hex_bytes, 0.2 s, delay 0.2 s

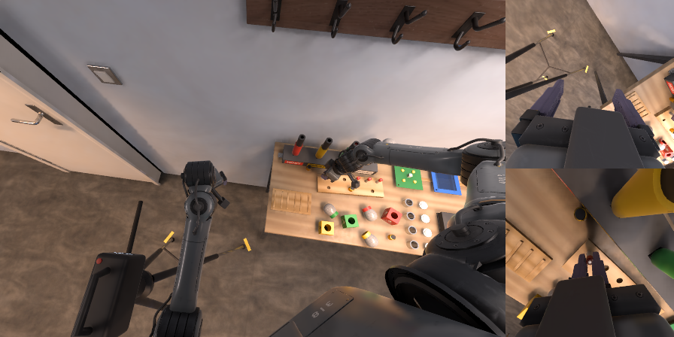R 332 911 322, -12 99 9, 65 0 76, 13. L -150 726 206, -6 99 10, 85 0 53, 94. Base. Camera 967, 0 93 36, 100 0 0

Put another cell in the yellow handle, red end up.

86D82366A800800800E39800800800800800800000800800800
